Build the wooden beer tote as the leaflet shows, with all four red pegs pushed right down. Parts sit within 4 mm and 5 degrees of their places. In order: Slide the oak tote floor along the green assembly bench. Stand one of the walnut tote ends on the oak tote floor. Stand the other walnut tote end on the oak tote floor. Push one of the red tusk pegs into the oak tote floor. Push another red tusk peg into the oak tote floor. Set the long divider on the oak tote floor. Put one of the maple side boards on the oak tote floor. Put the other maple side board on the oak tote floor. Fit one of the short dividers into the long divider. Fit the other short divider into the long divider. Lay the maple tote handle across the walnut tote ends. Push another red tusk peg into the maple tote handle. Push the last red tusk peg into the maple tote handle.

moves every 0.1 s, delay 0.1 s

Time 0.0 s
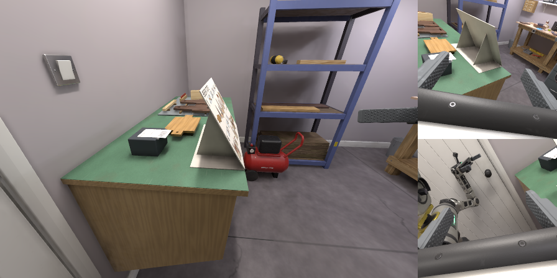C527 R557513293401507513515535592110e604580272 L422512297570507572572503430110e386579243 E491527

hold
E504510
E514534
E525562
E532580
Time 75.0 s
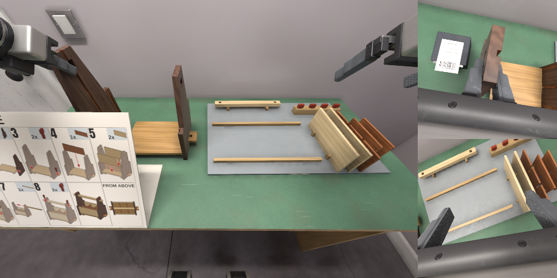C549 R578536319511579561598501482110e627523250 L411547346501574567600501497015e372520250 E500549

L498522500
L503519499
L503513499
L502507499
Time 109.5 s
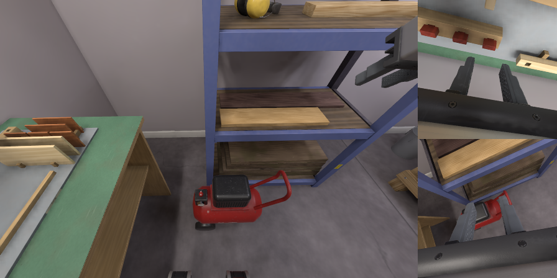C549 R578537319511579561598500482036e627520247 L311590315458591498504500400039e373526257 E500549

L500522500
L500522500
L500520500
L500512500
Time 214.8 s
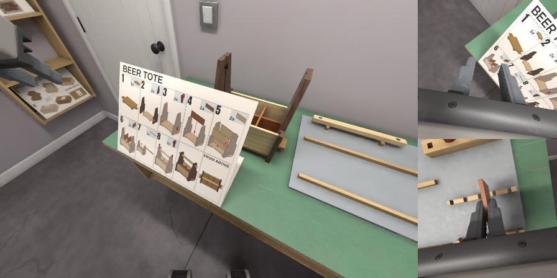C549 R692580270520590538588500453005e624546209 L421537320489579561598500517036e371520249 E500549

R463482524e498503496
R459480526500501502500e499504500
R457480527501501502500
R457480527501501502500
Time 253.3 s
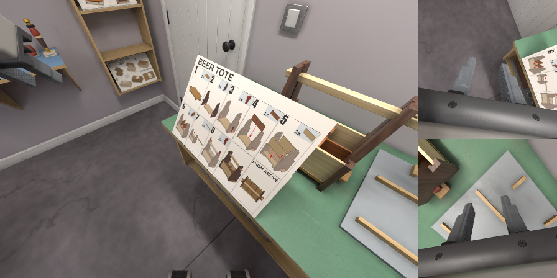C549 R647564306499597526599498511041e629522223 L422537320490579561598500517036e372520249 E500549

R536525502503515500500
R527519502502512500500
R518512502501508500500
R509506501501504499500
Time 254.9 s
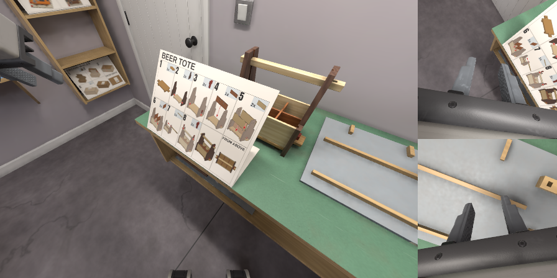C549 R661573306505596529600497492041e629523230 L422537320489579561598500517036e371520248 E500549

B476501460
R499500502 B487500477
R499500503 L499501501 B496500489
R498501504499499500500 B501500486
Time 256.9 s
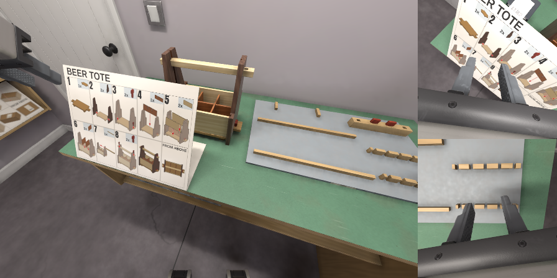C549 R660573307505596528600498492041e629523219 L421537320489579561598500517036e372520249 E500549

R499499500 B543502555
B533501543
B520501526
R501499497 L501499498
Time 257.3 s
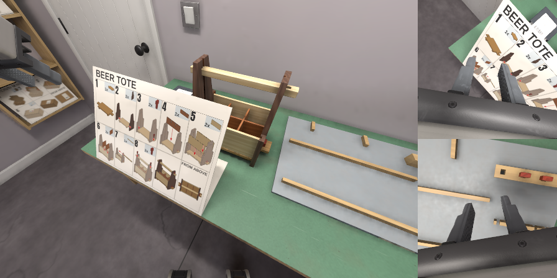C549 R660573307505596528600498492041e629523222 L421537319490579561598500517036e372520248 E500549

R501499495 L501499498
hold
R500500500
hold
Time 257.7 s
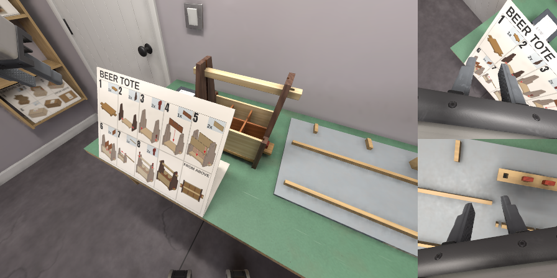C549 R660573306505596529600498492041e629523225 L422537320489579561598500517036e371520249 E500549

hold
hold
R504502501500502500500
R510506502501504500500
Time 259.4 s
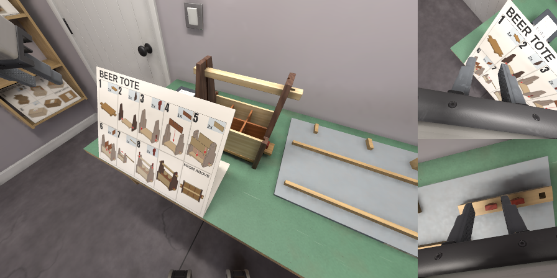C549 R687588312516594530589500454041e629532242 L422537320489579561598500517036e372520249 E500549

hold
R501500499
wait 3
R500504500
R500510499
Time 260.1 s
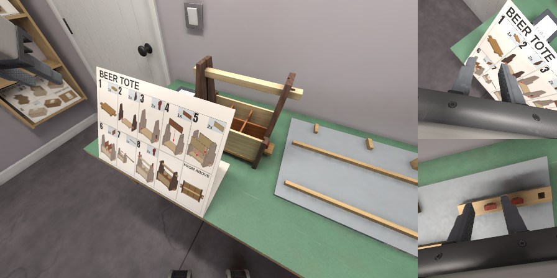C549 R687588311516594531589500454041e629532242 L422537320489579561598500517036e372520249 E500549

R500518499
R500523500
R499525500
R499522500500499501500
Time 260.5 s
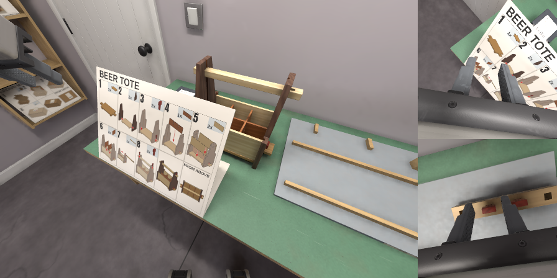C549 R687596311516594530589500454041e629534243 L422537320490579561598500517036e372520249 E500549

R500513500
R500506501
hold
hold
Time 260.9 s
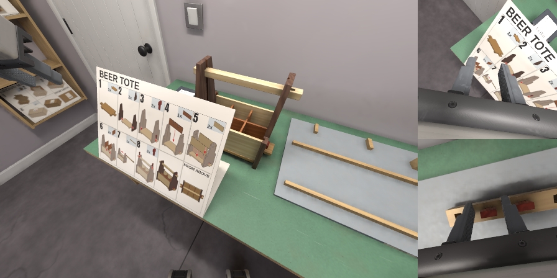C549 R687602311515594531589501455041e628536245 L422537320489579561598500517036e372520249 E500549

R500500499500500500468
hold
hold
hold
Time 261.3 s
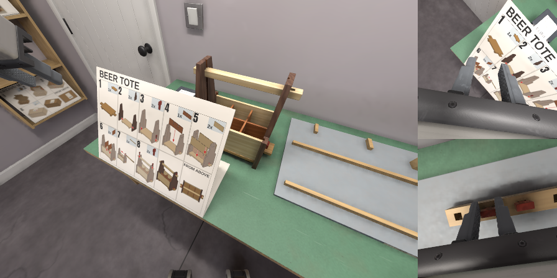C549 R687602311515594531589501455023e628536245 L422537320489579561598500517036e372520249 E500549

R500500500500500500490
R500500500500500500490
R500500500500500500490
hold
R500499500
R500497500
R500493500
R500486500
R499478501
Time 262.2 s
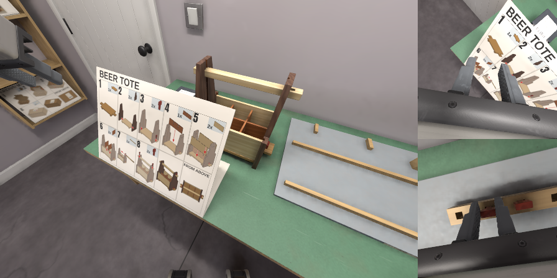C549 R687598311515594531589501455023e628535244 L422537320489579561598500517036e372520249 E500549

R496475502
R493476503500498500500
R483480508500496500500
R473484513500494500500
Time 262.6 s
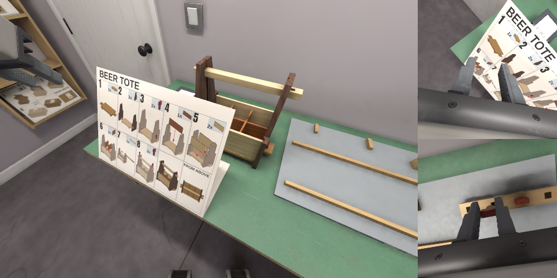C549 R684589312514594531590500457023e629532242 L422537320489579561598500517036e372520249 E500549

R463484517500491500500
R457482520500489500500
R454481521500489500500
R453481521500489501500
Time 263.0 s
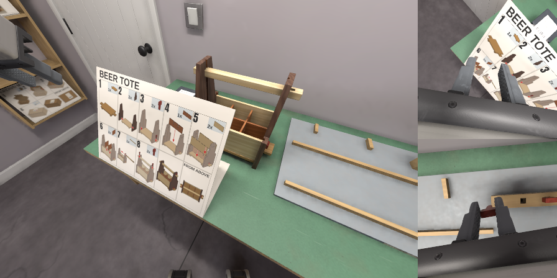C549 R665580321510594533596500472023e629529238 L422537320489579561598500517036e372520249 E500549

R453481521500489501500
R453481521500488500500
R454481521500488500500
R454481521500489501500
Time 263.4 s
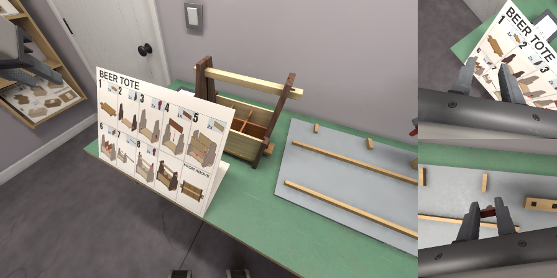C549 R644572331504594534599500489023e629530242 L422537320489579561598500517036e372520249 E500549

R453481522500489501500
R453481521500489500500e496502524
R453481521500489500500e494500525
R453481521500489500500
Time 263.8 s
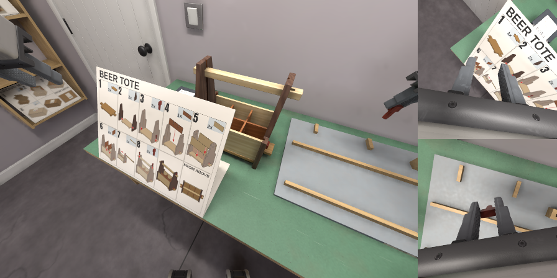C549 R626564339499594534600500503023e628532249 L422537320489579561598500517036e372520249 E500549

R453482521500489500500
R455482520500489500500
R460483518500490501500
R466486515500492501500
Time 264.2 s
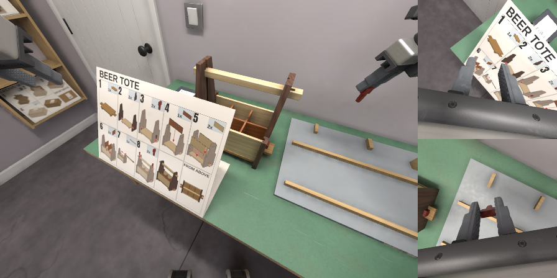C549 R604555349492594534598500522023e622532265 L422537320489579561598500517036e372520249 E500549

R476490511500494500500
R485494507500496500500
R493498503
hold
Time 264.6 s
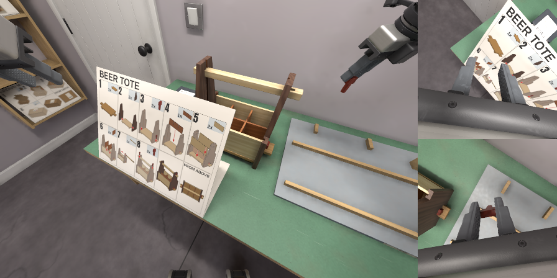C549 R597552352490594533596500528023e619531271 L422537320489579561598500517036e372520249 E500549

hold
B499500501
B498500508
B495500523
R499499500 L499500499 B491500539
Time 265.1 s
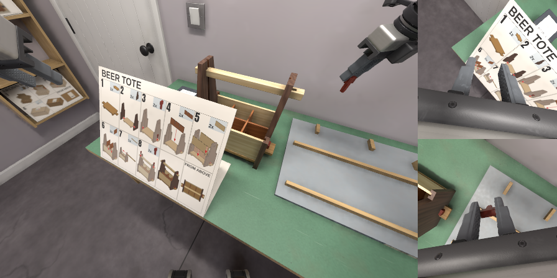C549 R597552352490594533596501528023e618531271 L422537320489579561598500517036e371520249 E500549

R498499500 B487499552
B485499562
R500500500 B485499567
L499500500 B485499568
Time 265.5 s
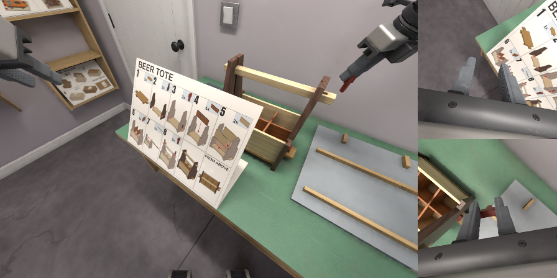C549 R597552352490594533596501528023e620531269 L421537320489579561598500517036e372520253 E500549

B485499564
B487500557
B490500546
L501500501 B493500531
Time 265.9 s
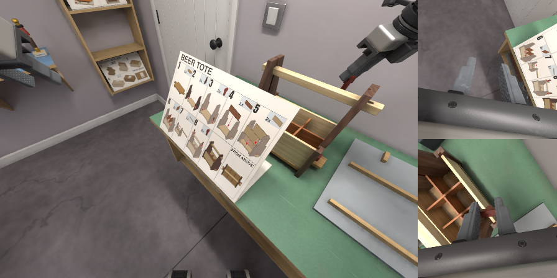C549 R597552352490594533596500528023e619532270 L421537320490578561598500517036e372520251 E500549

R501501500 B496499515
R502500499 L502500501
hold
hold
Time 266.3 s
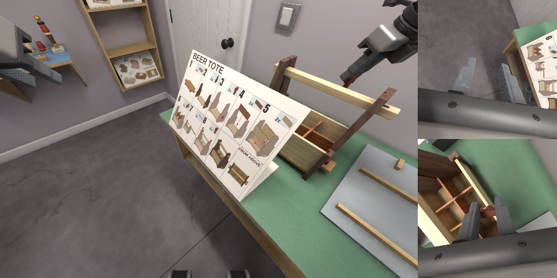C549 R597552352490594533596500528023e618531271 L422537320489579561598500517036e371520249 E500549

hold
hold
hold
hold
R496497502500499500500
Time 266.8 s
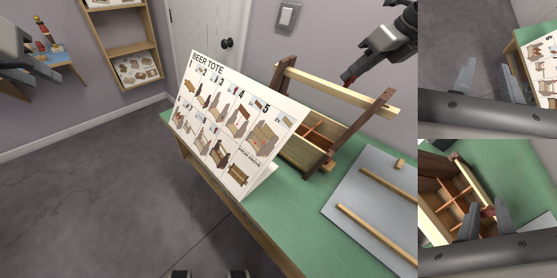C549 R597552352490594533596500528023e619531271 L422537320489579561598500517036e372520249 E500549

R491493504500498500500
R482486508500496500500
R474481511500494500500
R467475515500492500500
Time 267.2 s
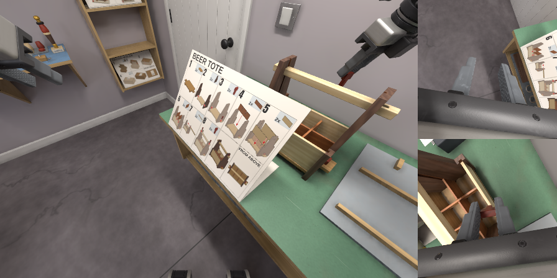C549 R593549354489594532595501531023e616530274 L422537320489579561598500517036e371520249 E500549

R463472517500491499500
R461470517500491499500
R460470517500491500500
R462471517501491500500
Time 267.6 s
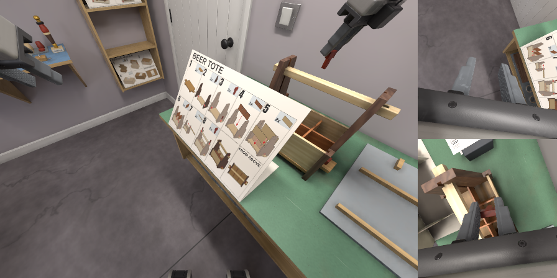C549 R577537361486594530590500543023e606524287 L422537320489579561598500517036e372520249 E500549

R464474516501492500500
R469482514500493500500
R472493512500493500500
R473509512501493500500
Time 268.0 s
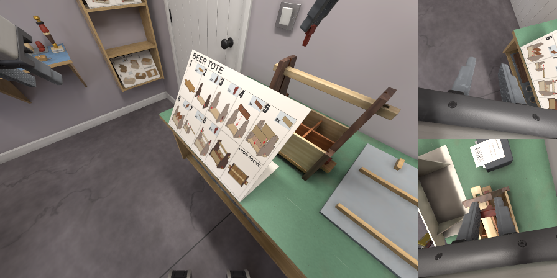C549 R560526369481594528583500555023e589514297 L422537320489579561598500517036e372520249 E500549

R474522511501494500500
R484526504500496500500
R495523497500497500500
R502515494
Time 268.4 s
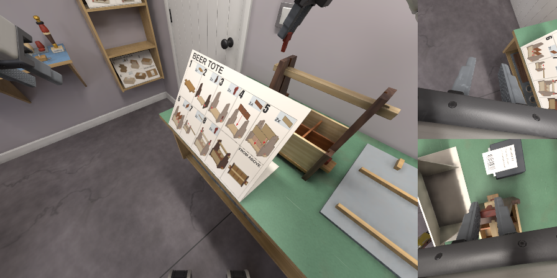C549 R551534371480594527579499562023e588520298 L422537320490579561598500517036e372520249 E500549

R504509495
hold
R500501499
hold
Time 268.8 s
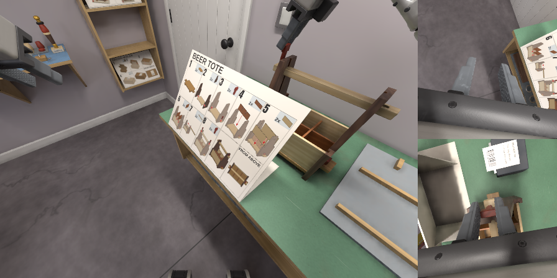C549 R552538370479594527578500562023e590522298 L422537320489579561598500517036e372520249 E500549

hold
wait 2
R501500501
hold
R500500501
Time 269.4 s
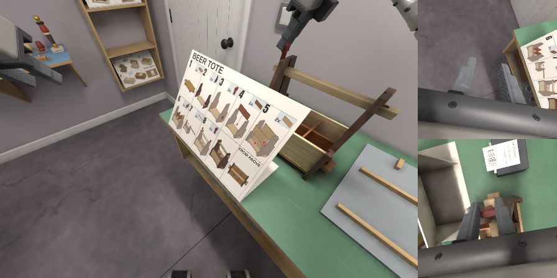C549 R552538370479594527578500562023e590522298 L422537320489579561598500517036e372520249 E500549

hold
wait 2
R500500500499500499500
R500501500497500498500
R500503499495500496500
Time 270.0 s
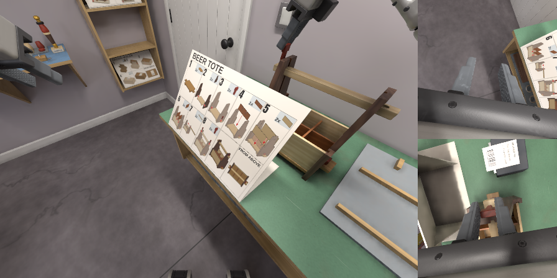C549 R552538370480594526578500562023e589521298 L422537320489579561598500517036e371520249 E500549

R500503499493500494500
R500503500492500494500
R500504500493501494500
R500506500495500496500
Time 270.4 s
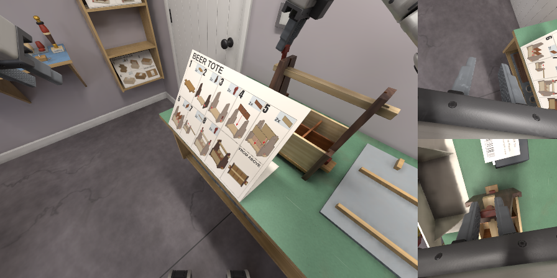C549 R552539370486598517578500562023e583518300 L422537320489579561598500517036e372520249 E500549

R500508499498500498500
R500507499499500499500
R501506500
R500506501
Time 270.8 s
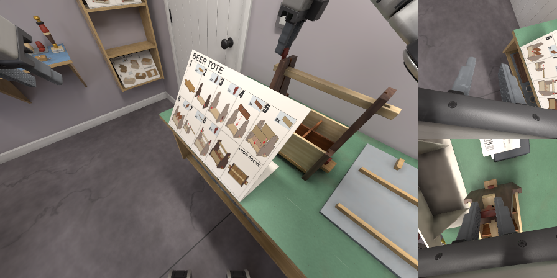C549 R553541370491599512578500562023e580517302 L422537320489579561598500517036e372520249 E500549

hold
hold
R500502501
R500498502
R500496502502500502500
